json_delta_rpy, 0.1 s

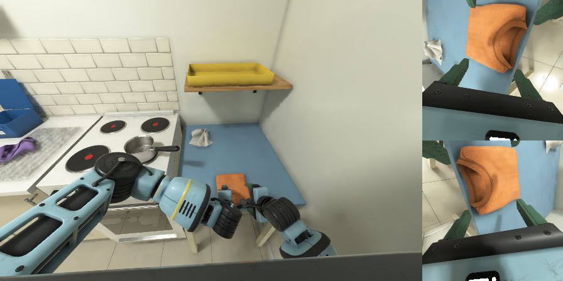R 398 -182 870, 64 16 -75, 76 4 65, 94. L 393 -79 872, 65 -12 -75, -76 -2 -65, 94. Base. Head -3 40. Camera 101 -4 1449, 76 -4 -64, -5 -100 0

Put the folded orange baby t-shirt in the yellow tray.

{"right": {"position": {"x": -0.7, "y": 0.4, "z": -11.1}}, "left": {"position": {"x": -0.6, "y": -0.4, "z": -11.3}}}
